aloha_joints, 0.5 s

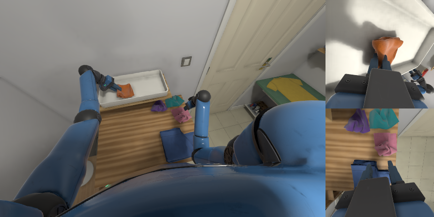R joints 19 4 119 10 -105 -25, 486 -321 1073, 33 5 -94, 17 -99 1, 47. L joints 5 54 47 33 -100 2, 719 154 1154, 3 -54 -84, 0 -84 54, 14. Torso joints 837. Base. Camera 98 -18 1750, 53 -14 -84, -26 -97 0
[0.092, 0.946, 0.814, 0.578, -1.749, 0.030, 0.15, 0.339, 0.076, 2.069, 0.168, -1.834, -0.443, 0.49, 0.837, 0.000, 0.000, 0.000]

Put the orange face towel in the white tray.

[0.089, 0.951, 0.805, 0.563, -1.747, 0.028, 0.08, 0.339, 0.076, 2.069, 0.168, -1.834, -0.443, 0.49, 0.837, 0.000, 0.000, 0.000]
